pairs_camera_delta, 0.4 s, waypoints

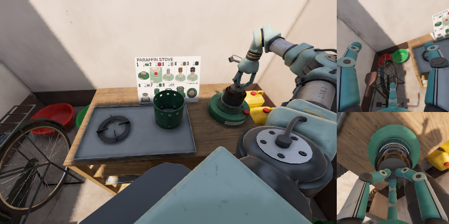R 388 -150 726, -1 67 74, 94 -24 23, 12, tips 0 -14 146, 13 7 146, -13 6 146. L -523 18 146, -23 -46 86, 96 -23 14, 142, tips 0 82 147, 71 -41 147, -71 -41 147. Base. Head -38 49. Camera 1515, 0 -66 -75

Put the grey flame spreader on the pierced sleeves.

R: position x=+0 y=-10 z=-11 grip=+8 thumb thumb_x=+0 thumb_y=-5 thumb_z=+0 index index_x=+4 index_y=+2 index_z=+0 middle middle_x=-4 middle_y=+2 middle_z=+0 | L: position x=+0 y=+0 z=+0 rotation rx=+0.1 ry=+0.1 rz=+0.0 | base forward=+0 left=+0 turn_left=+0.0 | head pan=+0.9 tilt=+0.0
